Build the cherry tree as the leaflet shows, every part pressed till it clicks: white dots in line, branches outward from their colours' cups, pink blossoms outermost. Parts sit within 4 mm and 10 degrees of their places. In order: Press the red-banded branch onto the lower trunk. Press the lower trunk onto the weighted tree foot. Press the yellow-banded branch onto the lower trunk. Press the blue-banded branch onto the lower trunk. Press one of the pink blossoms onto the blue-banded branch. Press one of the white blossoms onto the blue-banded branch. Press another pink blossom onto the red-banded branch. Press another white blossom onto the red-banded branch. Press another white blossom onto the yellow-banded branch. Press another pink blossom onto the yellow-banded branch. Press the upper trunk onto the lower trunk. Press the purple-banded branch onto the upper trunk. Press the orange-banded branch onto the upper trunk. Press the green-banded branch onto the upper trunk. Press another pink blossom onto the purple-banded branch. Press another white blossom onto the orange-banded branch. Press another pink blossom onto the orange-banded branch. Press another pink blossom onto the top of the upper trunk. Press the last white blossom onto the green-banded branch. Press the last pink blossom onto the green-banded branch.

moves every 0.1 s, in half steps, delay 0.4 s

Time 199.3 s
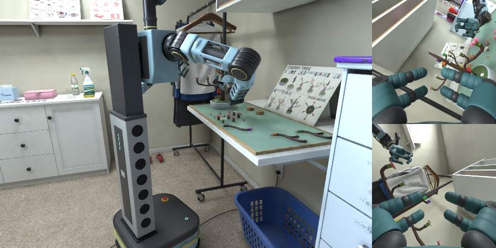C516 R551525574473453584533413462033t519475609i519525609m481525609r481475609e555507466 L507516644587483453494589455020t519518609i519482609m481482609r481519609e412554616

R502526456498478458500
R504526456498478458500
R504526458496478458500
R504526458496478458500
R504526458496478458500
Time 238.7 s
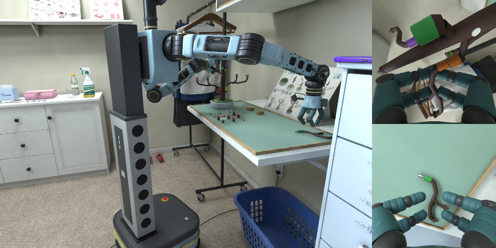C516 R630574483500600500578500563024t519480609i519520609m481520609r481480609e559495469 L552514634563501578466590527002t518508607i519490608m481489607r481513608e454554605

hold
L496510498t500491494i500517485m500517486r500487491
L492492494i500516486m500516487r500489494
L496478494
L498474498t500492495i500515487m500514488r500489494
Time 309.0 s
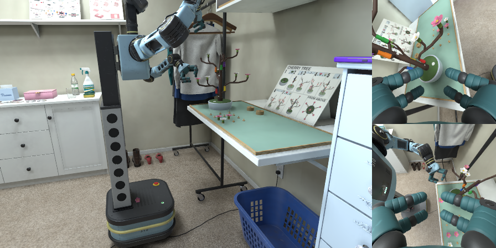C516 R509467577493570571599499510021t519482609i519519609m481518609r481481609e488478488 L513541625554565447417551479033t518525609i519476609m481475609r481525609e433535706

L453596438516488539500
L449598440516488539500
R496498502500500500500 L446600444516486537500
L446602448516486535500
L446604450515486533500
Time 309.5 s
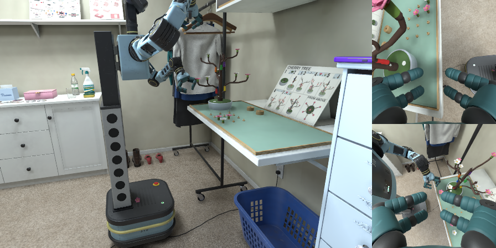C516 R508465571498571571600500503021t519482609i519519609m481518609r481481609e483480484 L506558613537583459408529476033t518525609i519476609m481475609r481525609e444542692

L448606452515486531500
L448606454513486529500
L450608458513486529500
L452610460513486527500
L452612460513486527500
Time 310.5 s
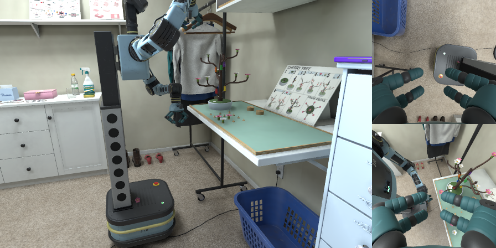C516 R508465571498571570600500503021t519482609i519519609m481518609r481481609e483480485 L484606592499599484410492458033t518525609i519476609m481475609r481525609e443553665

L426536493500458504500
L424522499500456502500
L424518501500454500500
L424516501500454500500
L424516501500454498500
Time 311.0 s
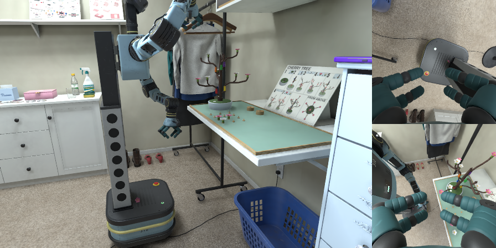C516 R508465571498571571600500503021t519482609i519519609m481518609r481481609e483479485 L469623587490599487426484435033t518525609i519476609m481475609r481525609e435556657

L424516499500454500500e433506513
L424516499500454500500
L424516501500454500500
L426516501500456500500
L428516501500458500500
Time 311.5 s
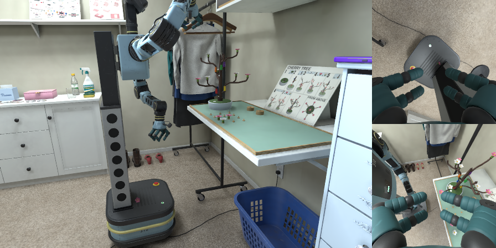C516 R508465571498571571600500503021t519482609i519519609m481518609r481481609e483480485 L455627586495599485450485415033t518525609i519476609m481475609r481525609e420559660

L432514499500460500500
L444512500500468498500
L458508500500476498500
L474504501500486500500
L488502501
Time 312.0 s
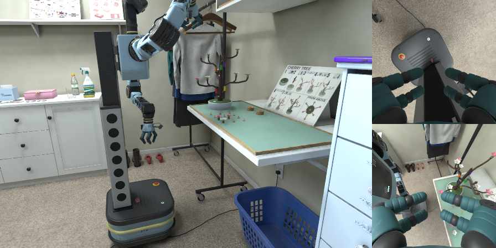C516 R508465571498571571600500503021t519482609i519519609m481518609r481481609e483480485 L439630586500599484481484403033t518525609i519476609m481475609r481525609e405558661

L496500502500498500500
Le506502504
hold
hold
hold
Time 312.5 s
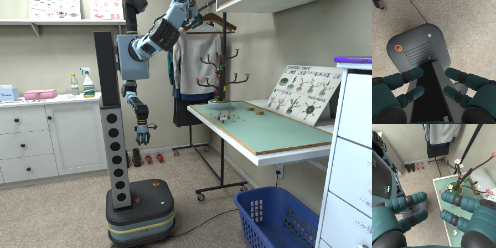C516 R508465571498571571600500503021t519482609i519519609m481518609r481481609e483480485 L434631586502599484492484402033t518525609i519476609m481475609r481525609e400557661

hold
hold
hold
R498500504 L500502502
hold
hold
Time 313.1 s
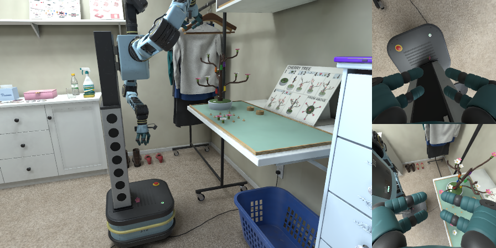C516 R508465571498571571600500503021t519482609i519519609m481518609r481481609e483480485 L434631586502599484492485402033t518525609i519476609m481475609r481525609e401557661

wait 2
R498498502
hold
R498504502 L500504500
R498512502e496510498 L500512500e500512500
R498522502e496520498 L500522502e500524500
R498530502e500532500 L498532502e500536502
R498540502e502542500 L498540502e500542500
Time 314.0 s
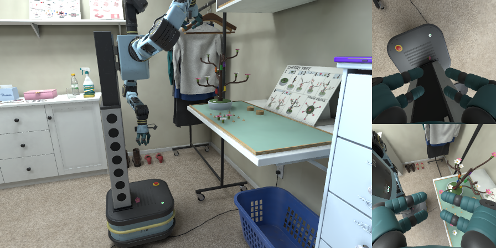C516 R508465571498571571600500503021t519482609i519519609m481518609r481481609e483480485 L434632586502599484492485402033t518525609i519476609m481475609r481525609e401557661

R498548502e500548500 L498550500e500548498
R498558502e496554498 L500558500e500552498
R498562502e494558496 L500562500e502554498
R498560502e496558498 L500560502e502554498
R498554502e498554500 L498554502e500552500
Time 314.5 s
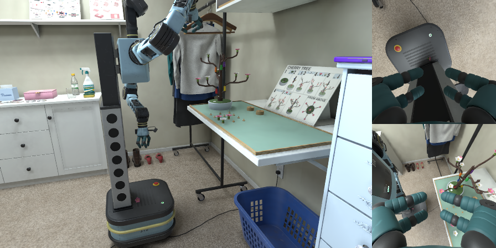C516 R508473571498571571600500503021t519482609i519519609m481518609r481481609e482487484 L434639586502599484492485402033t518525609i519476609m481475609r481525609e401564661

R498550502e500552500 L498552502e500552500
R498550502e500552500 L498552500e500552500
R498552502e500552500 L500552500e500552498
R498554502e498552500 L500552500e500552498
R498550502e500552500 L500550502e500552500
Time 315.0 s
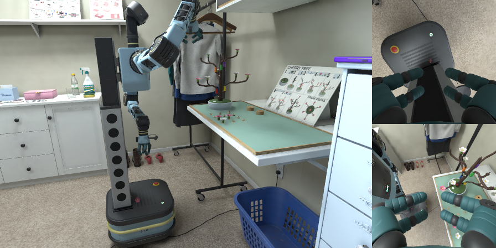C516 R508485571498571571600500503021t519482609i519519609m481518609r481481609e482499484 L434651586502599484492485402033t518525609i519476609m481475609r481525609e401576661

R498552502e500552500 L498552502e500552500
R498550502e500552500 L498552502e500552500
R498550502e500552500 L498550500e500552500
R498550502e500552500 L500552500e500552498
R498550502e500552500 L500552500e500552500
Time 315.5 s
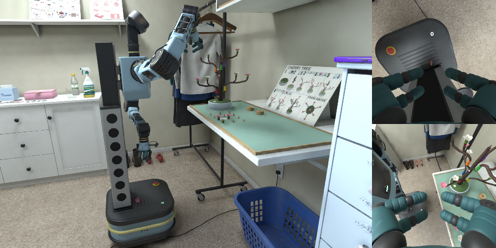C516 R508497571498571571600500503021t519482609i519519609m481518609r481481609e482510484 L434663586502599484492485402033t518525609i519476609m481475609r481525609e401587661

R498550502e500552500 L500550500e500552500
R498550502e500552500 L498552500e500552500
R498550502e500552500 L498550502e500552500
R498552502e500552500 L500552502e500552500
R498550502e500552500 L500550502e500552500
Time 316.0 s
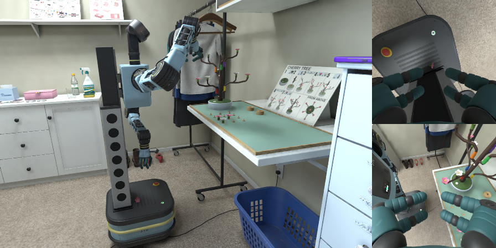C516 R508507571498571571600500503021t519482609i519519609m481518609r481481609e482521484 L434674586502599484492485402033t518525609i519476609m481475609r481525609e401599661

R498550502e500552500 L500552500e500552500
R498550502e500552500 L498552500e500552500
R498550502e500552500 L498552500e500552500
R498550502e500552500 L500550500e500552500
R498550502e500552500 L500550500e500552500
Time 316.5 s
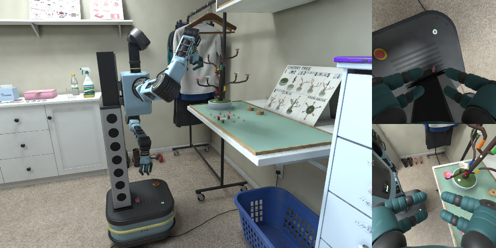C516 R508519571498571571600500503021t519482609i519519609m481518609r481481609e482533484 L434685586502599484492485402033t518525609i519476609m481475609r481525609e401610661

R498550500e500552500 L500550500e500552500
R498552500e500552500 L500552502e500552500
R498552502e500552500 L500552502e500552500
R498552502e500552500 L498552502e500552500
R498548502e500550500 L498550500e500552500
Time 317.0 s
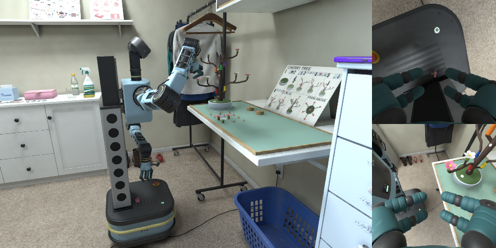C516 R508531571498571571600500503021t519482609i519519609m481518609r481481609e482544484 L434697586502599484492485402033t518525609i519476609m481475609r481525609e401621661

R498544502e504548502 L498544500e498552502
R498536502e506544504 L500536500e498548502
R498526502e506532504 L500526500e498536502
R498514502 L500516500e500520500
hold
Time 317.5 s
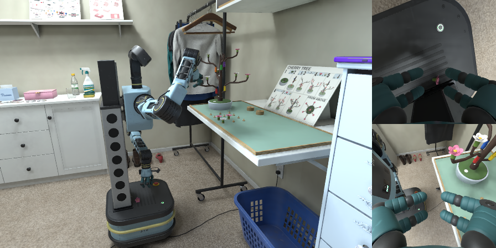C516 R508541571498571571600500503021t519482609i519519609m481518609r481481609e482555484 L434707586502599484492485402033t518525609i519476609m481475609r481525609e401632661

hold
hold
hold
L486510497502498500500m500501500r500499500
L470520493504498500500t500497499i500505498m500505498r500495498
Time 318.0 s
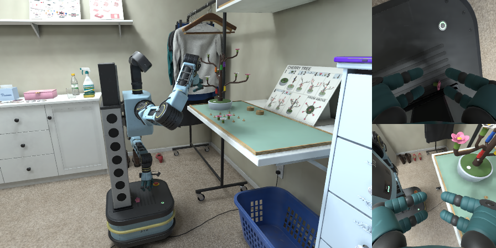C516 R508545571498571571600500503021t519482609i519519609m481518609r481481609e483559485 L434712586502599484492484402033t518525609i519476609m481475609r481525609e401637661

L458528488506498498500t500499500i500501500m500501500r500499500
L455530486508498498500t500495498i500507497m500506497r500494497
L455532486508498498500t500500501i500499501m500499501r500501501
L458536488506498498500
L470544493504498500500t500502501
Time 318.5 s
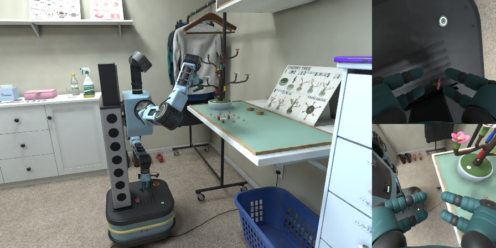C516 R508545571498571571600500503021t519482609i519519609m481518609r481481609e483559485 L430714585502599486493487401029t518523609i519478608m481478608r481522608e399637659

L482548495
L494548498e499500472
L498540500500500500500
L498526502
hold
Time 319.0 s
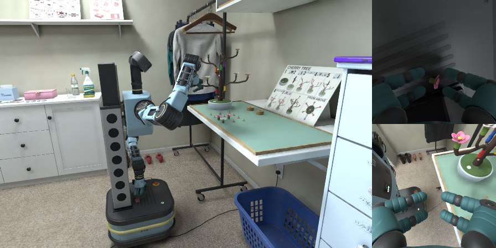C516 R508545571498571571600500503021t519482609i519519609m481518609r481481609e483559485 L422723583503600491494491401030t518523609i519477609m481477609r481523609e398636653

hold
hold
Lt500495500i500505500m500505500r500495500
L500500500
Lt500495500m500505500r500495500
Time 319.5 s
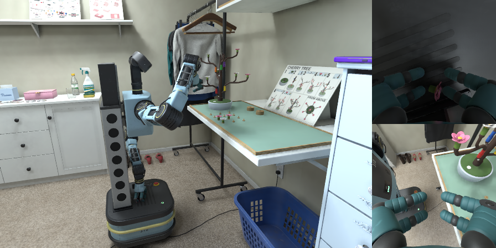C516 R508545571498571571600500503021t519482609i519519609m481518609r481481609e483559485 L422728583503600491494491401030t518523609i519477609m481477609r481523609e398636650

Lt500495500i500505500m500505500r500495500
Lt500495500i500505500m500505500r500495500
Lt500495500m500505500r500495500
Lt500495500i500505500m500505500r500495500
Lt500495500i500505501m500499500r500500499
Lt500495500i500505500r500501499
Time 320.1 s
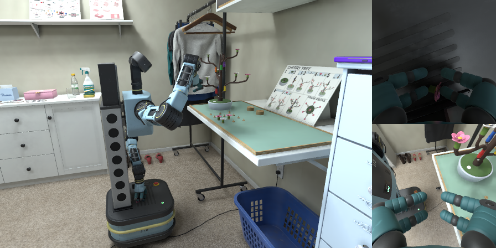C516 R508545571498571571600500503021t519482609i519519609m481518609r481481609e483559485 L422728583503600491494491401014t518515609i519485609m481484609r481516609e398636650

Lt500495500i500505500
Lt500495500i500505500
Lt500496500i500505500
Lt500500499i500501499m500502499r500498499
Lt500500499i500501498m500503499r500497499
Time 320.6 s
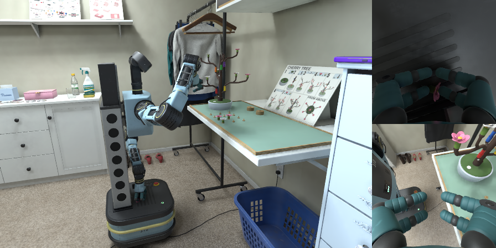C516 R508545571498571571600500503021t519482609i519519609m481518609r481481609e483559485 L422728583503600491494491401000t518508609i519491609m481484609r481516609e398636650

hold
Lt500497499i500503498m500504499r500496499
hold
Lt500498499i500502499m500502499r500498499
Lt500499499
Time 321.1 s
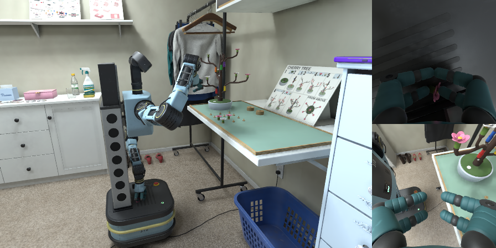C516 R508545571498571571600500503021t519482609i519519609m481518609r481481609e483559485 L422728583503600491494491401000t519507609i519493608m481486608r481515609e398636650

hold
hold
hold
hold
hold
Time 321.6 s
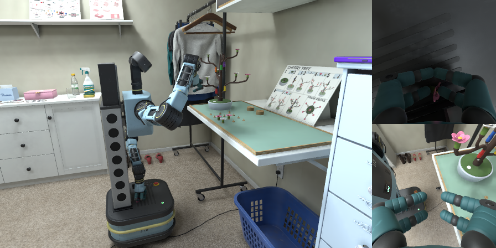C516 R508545571498571571600500503021t519482609i519519609m481518609r481481609e483559485 L422728583503600491494491401000t519506609i519493609m481486608r481515609e398636650

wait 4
Lt500500499i500501499
hold
hold
hold
Lt500498499i500502499
hold
hold
Lt500499500
hold
hold
L510498504
L522494511
L533494515
L539496516
L541498516
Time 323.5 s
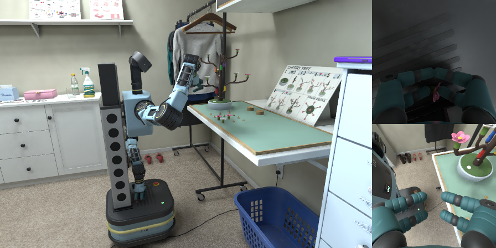C516 R508545571498571571600500503021t519482609i519519609m481518609r481481609e483559485 L422728583503600491494491401000t519506609i519493608m481486608r481514609e398636650

L541498518
L539498518
L541500520i500501499
L537504518
L531506515e522504507
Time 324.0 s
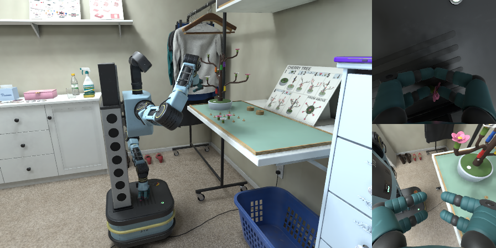C516 R508545571498571571600500503021t519482609i519519609m481518609r481481609e483559485 L430728586503600491494491401000t519506609i519493608m481486608r481514609e400637652

L520506509i500502499
hold
hold
hold
hold
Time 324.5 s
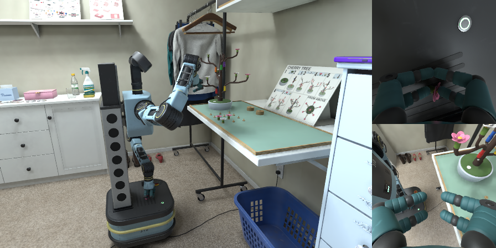C516 R508545571498571571600500503021t519482609i519519609m481518609r481481609e483559485 L438728590503600491494491401000t519506609i519493608m481486608r481514609e404638654

Lt500503500i500498500m500499500r500500499
Lt500510500i500490500m500495500r500504500
Lt500515501i500486501m500492501r500507501
Lt500513500i500487500r500507501
Li500492500
hold
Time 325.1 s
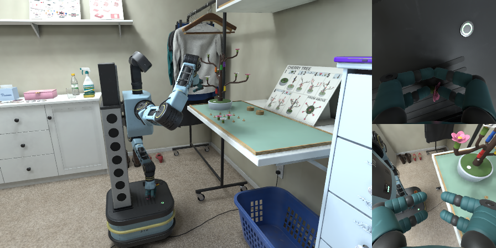C516 R508545571498571571600500503021t519482609i519519609m481518609r481481609e483559485 L438728590503600491494491401002t519509609i519491609m481485608r481515608e404638654

hold
hold
hold
hold
hold
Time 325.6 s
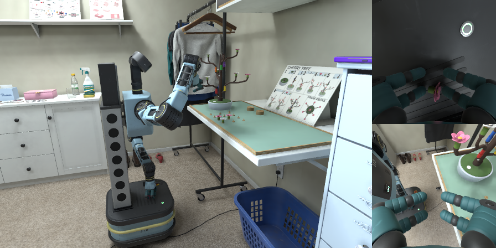C516 R508545571498571571600500503021t519482609i519519609m481518609r481481609e483559485 L438728590503600491494491401027t519522609i519478609m481478609r481522609e404638654

L500494500
L500474500
L500452500500504500500
L498450500500518498500
L496462498500532498500
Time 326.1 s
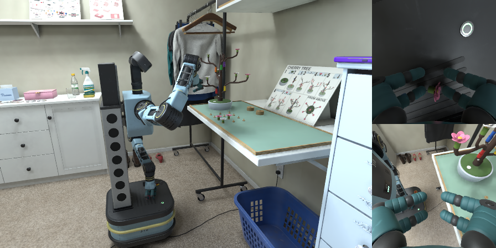C516 R508545571498571571600500503021t519482609i519519609m481518609r481481609e483559485 L438728590503600491494491401028t519522609i519478609m481478609r481522609e404638654

L494478498502542496500
L494486496502546498500e521504513
L494488496502546498500e523504513
L494490496502546498500e523504513
L494492496500546498500e522502509
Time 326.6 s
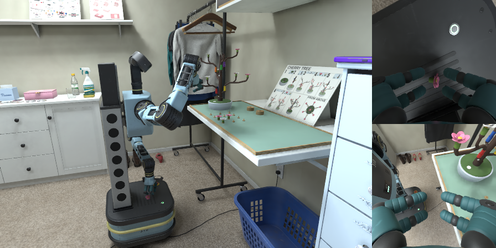C516 R508545571498571571600500503021t519482609i519519609m481518609r481481609e483559485 L438720589503600491475492403028t519522609i519478609m481478609r481522609e403638658

L494496498500546498500e522502509
L494498498500546498500
L494500498502546496500
L494502496502546496500
L494502496500546498500
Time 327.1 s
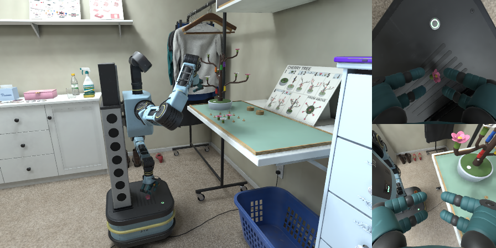C516 R508545571498571571600500503021t519482609i519519609m481518609r481481609e483559485 L437718589501600491446494416028t519522609i519478609m481478609r481522609e408638660

L494502496500546498500
L494502496500546498500
L494502496502546498500e528500501
L494502496502546498500
L494502498502546498500
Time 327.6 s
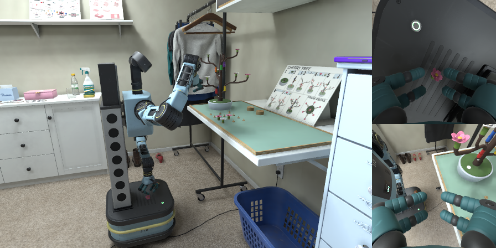C516 R508545571498571571600500503021t519482609i519519609m481518609r481481609e483559485 L435718588501600492421496439028t519522609i519478609m481478609r481522609e412639661

L494502498500544498500
L494500498500544498500
L494500496500544498500
L494502496500544498500
L494502496500540498500
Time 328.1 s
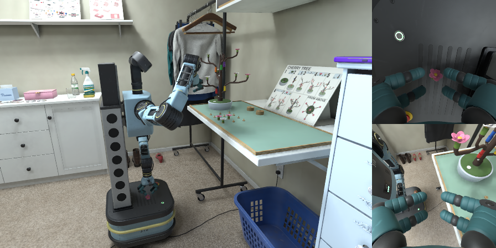C516 R508545571498571571600500503021t519482609i519519609m481518609r481481609e483559485 L434719587500600493405498470028t519522609i519478609m481478609r481522609e417639661

L496502498500534498500
L498500498502524498500e518498497
L498500500500514500500
L498500500500506500500
hold
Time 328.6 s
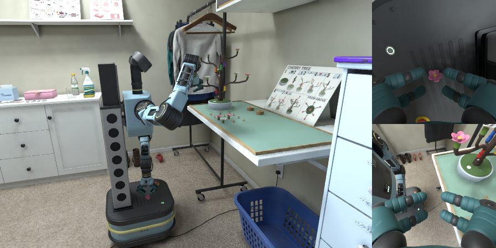C516 R508545571498571571600500503021t519482609i519519609m481518609r481481609e483559485 L433719586500600494400500501028t519522609i519478609m481478609r481522609e421639661

hold
hold
hold
hold
hold
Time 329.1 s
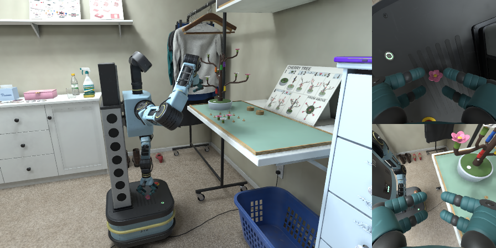C516 R508545571498571571600500503021t519482609i519519609m481518609r481481609e483559485 L433719586500600494400500507028t519522609i519478609m481478609r481522609e423639660

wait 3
L498508506t500499499i500501499m500502499r500498499
L498518510498498500500t500498499i500504498m500504498r500496498
L497526514496496500500t500499500i500501500m500502499r500498499
L497526514t500498500i500503499m500503499r500497499
L498528506t500501501i500499501m500499501r500501501
L498528496t500499501i500500501
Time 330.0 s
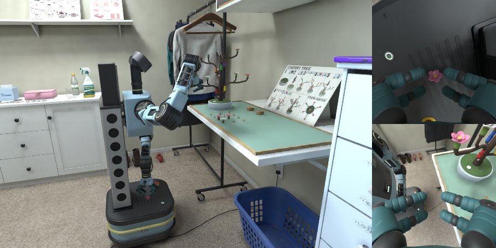C516 R508545571498571571600500503021t519482609i519519609m481518609r481481609e483559485 L433720586500600494400500507027t519522608i519478609m481479609r481521609e422639661

L498526490r500501501
L499522488
L498514494
L498506496498500500500
hold
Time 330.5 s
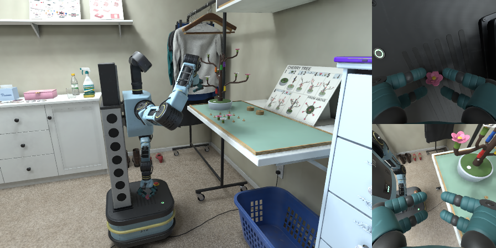C516 R508545571498571571600500503021t519482609i519519609m481518609r481481609e483559485 L432726587500600492400500505024t519521609i519480609m481480609r481520609e422639659

hold
L500500500
Lt500495500i500505500m500505500r500495500
hold
Lt500495500i500505500r500495500
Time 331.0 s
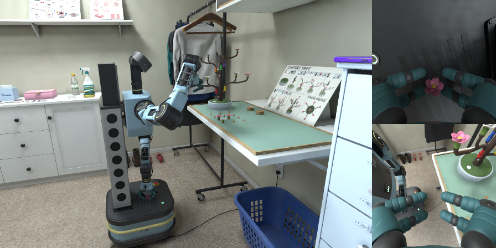C516 R508545571498571571600500503021t519482609i519519609m481518609r481481609e483559485 L432729586500600492400500505023t519520609i519480609m481480609r481520609e422639658

Lt500495500i500505500m500505500r500495500
Lt500495500i500505500m500505500r500495500
Lt500495500i500505500m500505500r500495500
Lt500495500i500505500m500505500r500495500
Lt500495500i500505500m500505500r500495500
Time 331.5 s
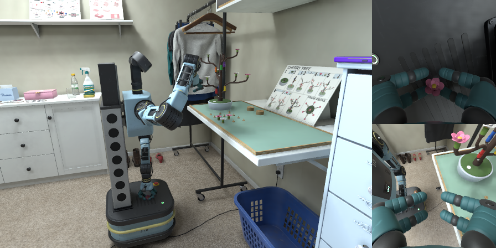C516 R508545571498571571600500503021t519482609i519519609m481518609r481481609e483559485 L432729586500600492400500505011t519513609i519486609m481486609r481514609e422639658

Lt500495500i500505500m500499500r500501500
Li500505500m500499500r500501500
Lt500499499i500501499m500503498r500497498
Lt500500498i500501498
Lt500498498i500502498m500505498r500495498
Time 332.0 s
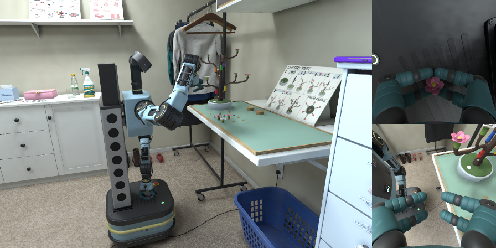C516 R508545571498571571600500503021t519482609i519519609m481518609r481481609e483559485 L432728586500600492400500505000t519506610i519492609m481489610r481511610e422639658

hold
Lt500498499
hold
hold
hold
hold
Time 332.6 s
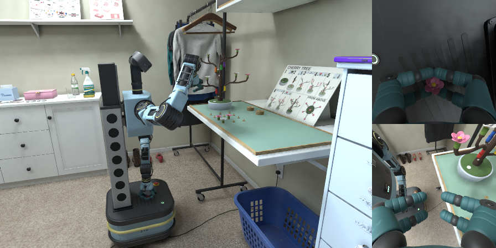C516 R508545571498571571600500503021t519482609i519519609m481518609r481481609e483559485 L432728586500600492400500505000t519506609i519493609m481490609r481509609e422639658

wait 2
L500498500
L500494500
L500490500t500499499
L498486500i500502499
L498484500
L500482500
L500482500t500499499
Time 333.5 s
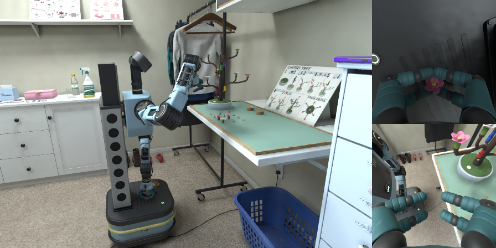C516 R508545571498571571600500503021t519482609i519519609m481518609r481481609e483559485 L432728586500600492400500505000t519506609i519493609m481491609r481509609e422639658

L500486502i500501498
hold
hold
L500498500
hold
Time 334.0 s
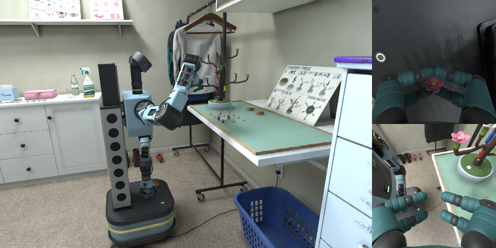C516 R508545571498571571600500503021t519482609i519519609m481518609r481481609e483559485 L432724586500600492400500505000t519506609i519493609m481491609r481509609e421639660

Li500502499
hold
L498500500
L498506500
L498512500
L500516500
L500516500
L500514500
L500510502
